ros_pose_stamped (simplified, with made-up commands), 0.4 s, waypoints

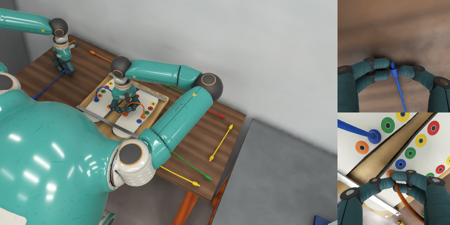R 389 -39 833, 8 -8 -99, 76 -64 11, 0, tips 0 -8 130, 12 5 131, -12 6 131. L 473 324 780, 0 0 -100, -26 -96 0, 16, tips 0 18 130, 12 -15 131, -12 -15 131. Base. Camera -280 -398 1752, 62 17 -76, 43 -89 15
right_pose: {position: {x: 0.3893, y: -0.0390, z: 0.8330}, orientation: {x: 0.906, y: 0.420, z: 0.017, w: 0.053}}
right_gripper: {position: 0.0000}
right_thumb: {thumb_x: 0.0000, thumb_y: -0.0080, thumb_z: 0.1297}
right_index: {index_x: 0.0115, index_y: 0.0046, index_z: 0.1310}
right_middle: {middle_x: -0.0115, middle_y: 0.0056, middle_z: 0.1311}
left_pose: {position: {x: 0.4729, y: 0.3236, z: 0.7796}, orientation: {x: -0.991, y: 0.133, z: -0.001, w: 0.000}}
left_gripper: {position: 0.0156}
left_thumb: {thumb_x: 0.0000, thumb_y: 0.0176, thumb_z: 0.1297}
left_index: {index_x: 0.0115, index_y: -0.0150, index_z: 0.1309}
left_middle: {middle_x: -0.0115, middle_y: -0.0153, middle_z: 0.1308}
base: {forward: 0.0000, left: 0.0000, turn_left: 0.000}

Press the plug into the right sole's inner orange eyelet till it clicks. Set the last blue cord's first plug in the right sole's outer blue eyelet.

right_pose: {position: {x: 0.3854, y: -0.0353, z: 0.8153}, orientation: {x: 0.906, y: 0.420, z: 0.017, w: 0.053}}
right_thumb: {thumb_x: 0.0000, thumb_y: -0.0036, thumb_z: 0.1277}
right_index: {index_x: 0.0115, index_y: -0.0002, index_z: 0.1295}
right_middle: {middle_x: -0.0115, middle_y: 0.0005, middle_z: 0.1295}
left_pose: {position: {x: 0.4729, y: 0.3236, z: 0.7786}, orientation: {x: -0.991, y: 0.133, z: -0.001, w: 0.000}}
left_gripper: {position: 0.0076}
left_thumb: {thumb_x: 0.0000, thumb_y: 0.0166, thumb_z: 0.1297}
left_index: {index_x: 0.0115, index_y: -0.0113, index_z: 0.1309}
left_middle: {middle_x: -0.0115, middle_y: -0.0074, middle_z: 0.1308}
base: {forward: -0.0001, left: -0.0001, turn_left: 0.000}
